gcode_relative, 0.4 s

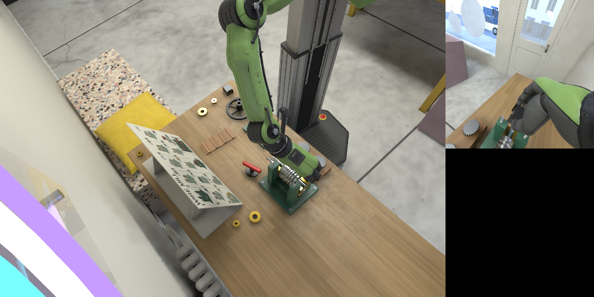R 439 -460 248, -8 29 -95, 95 32 2, 25, tips 15 26 124, 21 67 125, 4 66 125, -13 66 122. Base. Camera 709 -790 1071, -48 15 -86, 48 87 -11

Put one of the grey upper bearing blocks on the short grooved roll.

G91 G1 X0.0 Y0.4 Z-17.5 A0.0 B0.0 C0.0 S10.9
M100 (thumb) 1.0 0.7 -0.1
